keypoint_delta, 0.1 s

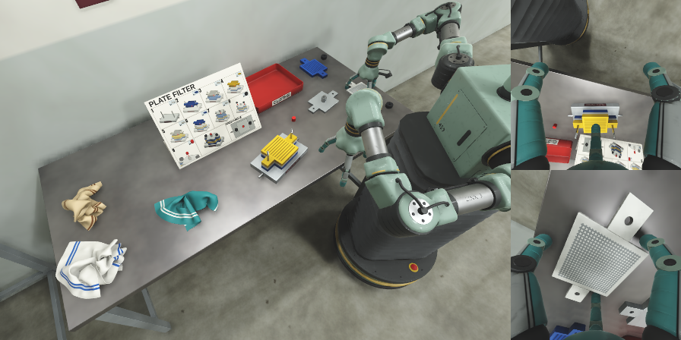R 500 900 1097, 0 100 0, -84 0 -55, 138, tips 0 -77 146, 67 39 146, -67 39 146. L 252 702 510, 0 100 0, -20 0 -98, 142, tips 0 82 147, 71 -41 147, -71 -41 147. Base. Camera 913, -4 82 57, 100 5 0

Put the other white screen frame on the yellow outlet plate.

R500500500489500493511500507t500504500i493496500m507496500 L500500500 B500500500
